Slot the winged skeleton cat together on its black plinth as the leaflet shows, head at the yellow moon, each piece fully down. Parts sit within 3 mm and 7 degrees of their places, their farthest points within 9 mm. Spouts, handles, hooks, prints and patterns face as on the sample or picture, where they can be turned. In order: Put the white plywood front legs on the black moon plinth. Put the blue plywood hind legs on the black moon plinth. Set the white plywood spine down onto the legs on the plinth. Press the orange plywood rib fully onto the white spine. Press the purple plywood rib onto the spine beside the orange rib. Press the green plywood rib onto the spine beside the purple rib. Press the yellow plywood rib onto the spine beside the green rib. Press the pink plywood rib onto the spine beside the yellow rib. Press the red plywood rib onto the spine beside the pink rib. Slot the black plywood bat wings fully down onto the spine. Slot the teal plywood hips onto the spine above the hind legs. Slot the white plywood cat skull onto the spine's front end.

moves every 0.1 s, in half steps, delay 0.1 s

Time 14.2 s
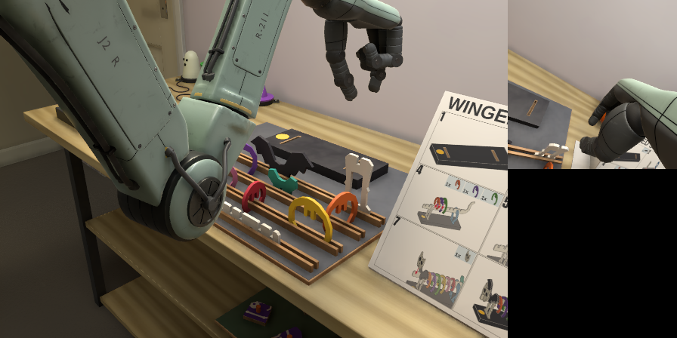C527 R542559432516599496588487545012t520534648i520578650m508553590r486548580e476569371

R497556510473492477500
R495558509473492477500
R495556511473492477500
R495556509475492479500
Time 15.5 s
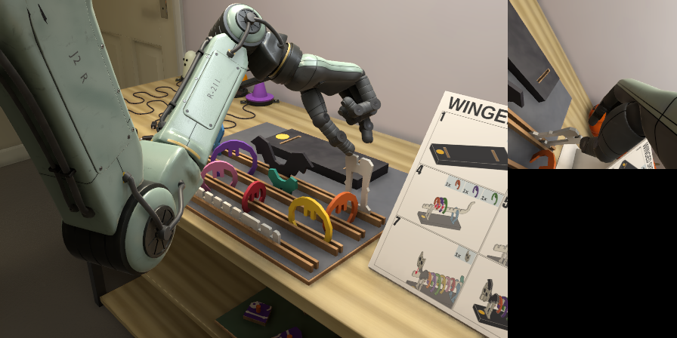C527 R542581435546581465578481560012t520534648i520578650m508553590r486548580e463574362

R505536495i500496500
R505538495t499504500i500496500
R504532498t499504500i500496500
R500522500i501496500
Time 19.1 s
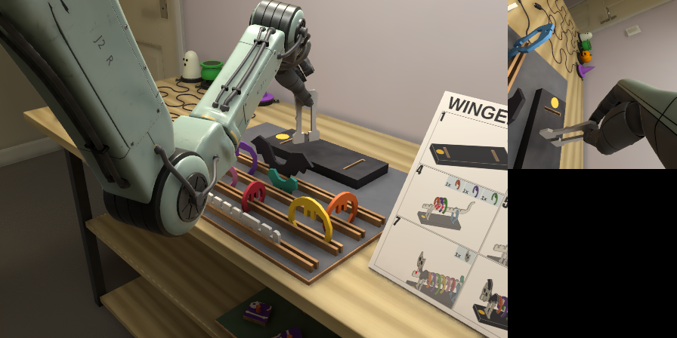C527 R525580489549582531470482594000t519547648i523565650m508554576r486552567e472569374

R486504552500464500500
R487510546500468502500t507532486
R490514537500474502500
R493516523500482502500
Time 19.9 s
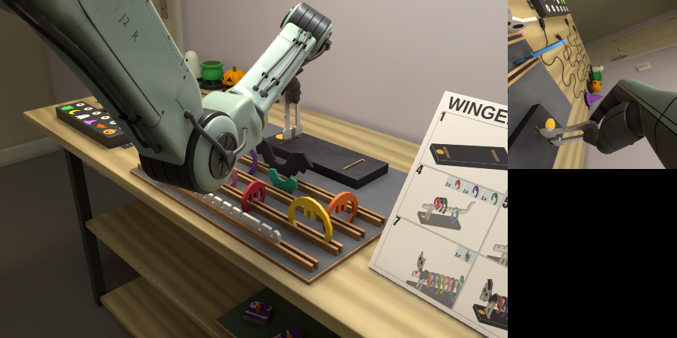C527 R520584504535582546440482578000t519547648i523565650m508554576r486552567e480562385

hold
R500502498502502502500
hold
R500502496504502503500
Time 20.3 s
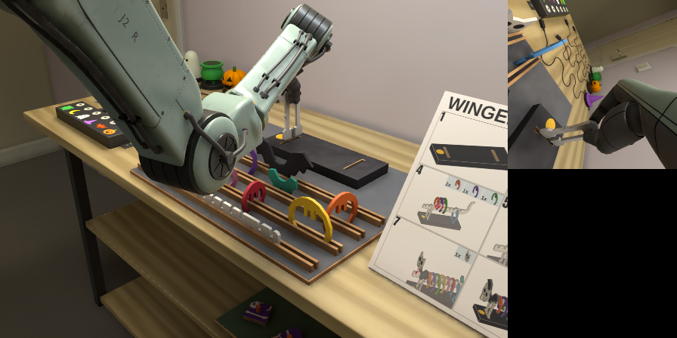C527 R520585504535581546441481578000t519547648i523565650m508554576r486552567e480562384

R500502496504502503500
R499504494504502503500
R500504496
R500510498
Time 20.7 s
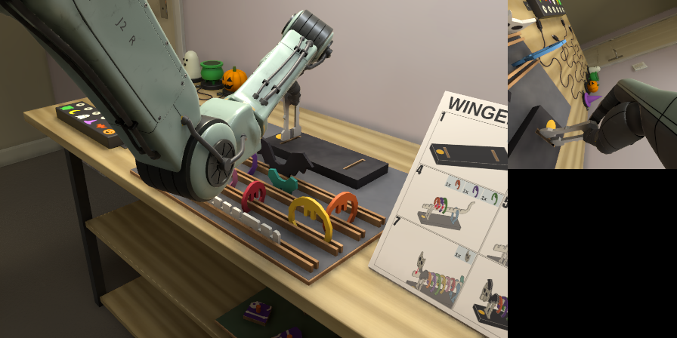C527 R520585503533581549442477578000t519547648i523565650m508554576r486552567e479564382

R500512500
R500514500
R500512500
R500512498
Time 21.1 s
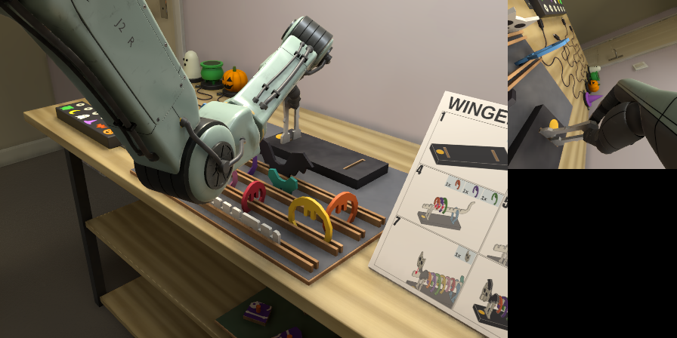C527 R520588503534581549442476578000t519548648i523565650m508554576r486552567e479564381

hold
hold
hold
R500508500t508531486
R500512500
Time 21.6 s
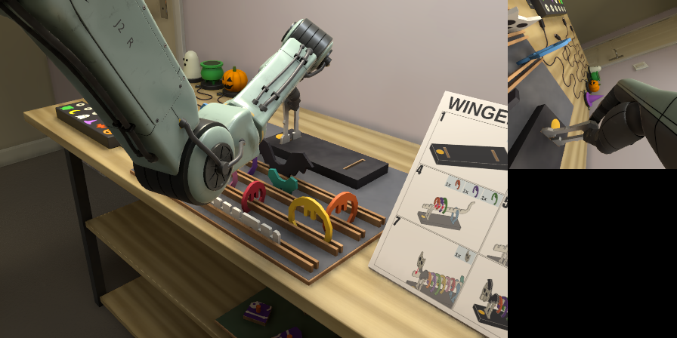C527 R520588503534581549442476578000t519548648i523565650m508554576r486552567e479564381

R500516500
R500518502
R500518500
R500514500
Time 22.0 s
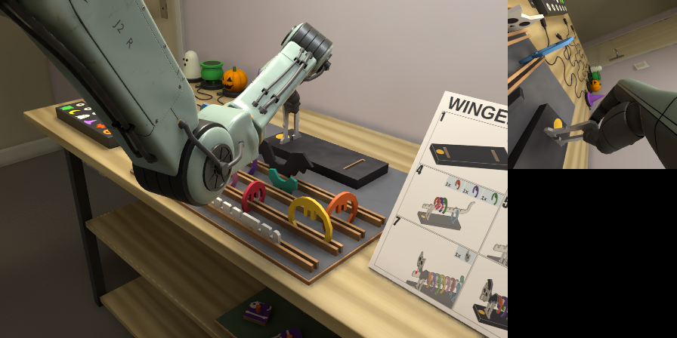C527 R520590503533581549443476578000t519548648i523565650m508554576r486552567e478564381

R502512500
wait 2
Rt504516494i502483493
Rt499500500i500499500
Rt500499500i500501500
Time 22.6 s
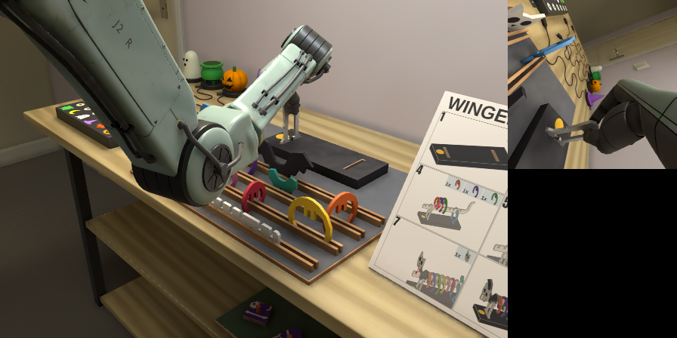C527 R519591503534580549442476578000t519547648i522566650m508554576r486552567e478564381

hold
Rt501499500i500500499
hold
Rt501495500i500504500m500500501r500500501
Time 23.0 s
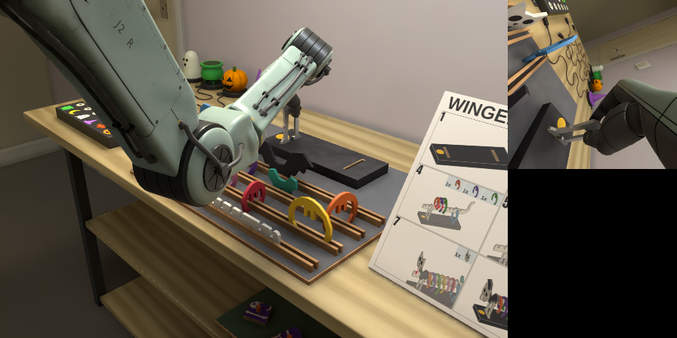C527 R520592503533581549442477578000t518545648i522568650m508554576r486552567e478564381

R500500500t501490500i499510500m500501504r500498506
Rt502488500i499513500m500500506r500497508
Rt501492500i499508500m500496507r500497508
Ri499503500m500498507r500499506
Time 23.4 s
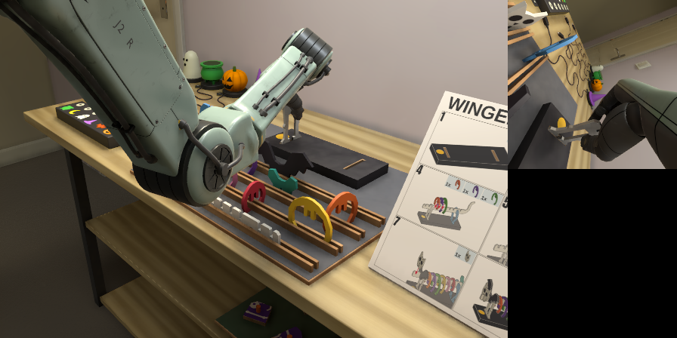C527 R520592503533581549442477578012t520535648i521578650m508554581r486549574e478564381

Rm500501504r500500505
R500492500m500502504
R500480500m500500503
R498464500500502500500m500500502
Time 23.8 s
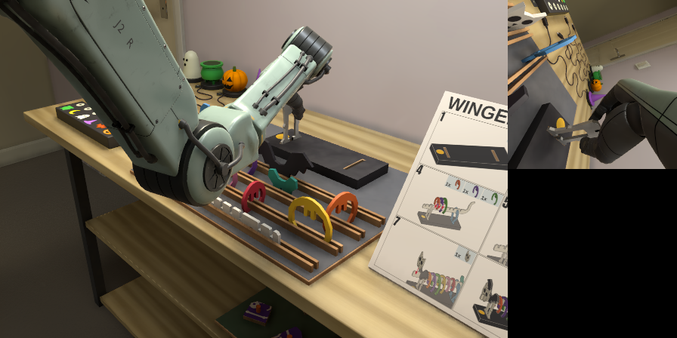C527 R520591503533581549443477578014t520533648i521579650m508553587r486548579e478564381

R492448499500508500500m500500502
R482446500500516500500
R470458500500524500500
R466472500498532500500
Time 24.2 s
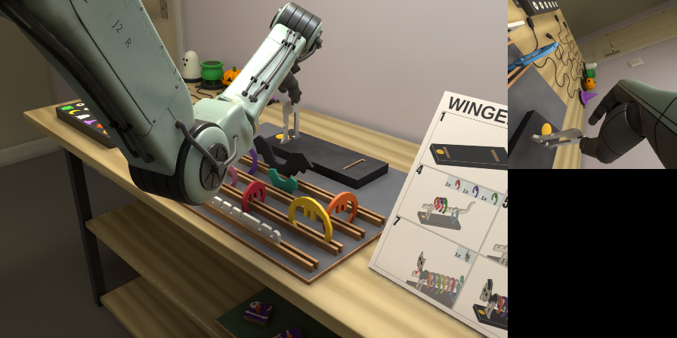C527 R517581503537581545450477583014t520533648i521579650m508553589r486549580e477564382

R462486503498536500500
R462496503500536500500
R462500501500536500500
R460500501500536500500
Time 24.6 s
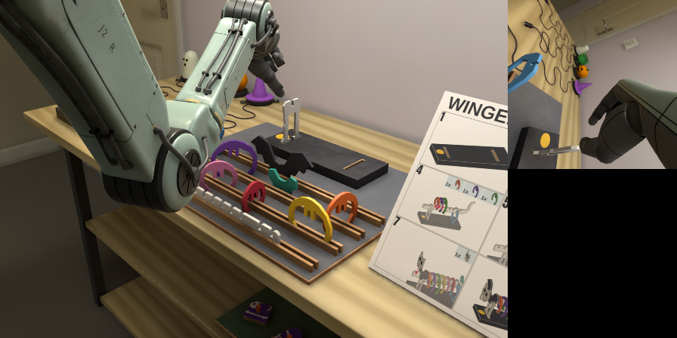C527 R510578503548581533474477594014t520533648i521579650m508553589r486549580e469567381

R460500501500536498500
R462500503498538498500
R464500502498538500500
R464498502500536500500
